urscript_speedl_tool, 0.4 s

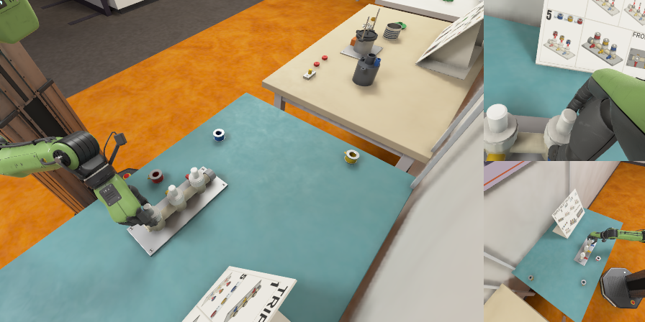R -251 572 303, 27 95 14, 48 -1 -88, 22, tips 15 21 124, 15 71 125, 6 45 63, -10 43 56. Base. Camera 641, -3 77 63, 100 4 0

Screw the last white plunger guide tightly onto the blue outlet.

speedl(in_tool([0.002, 0.006, 0.001, 0.02, -0.11, -0.09]), a=5)
rq_move(190)
set_thumb([-0.003, -0.048, 0.010])
set_index([-0.006, 0.053, 0.013])
set_middle([0.000, 0.000, 0.000])
set_ring([0.000, 0.000, 0.000])
set_base([0.000, 0.000, 0.000])
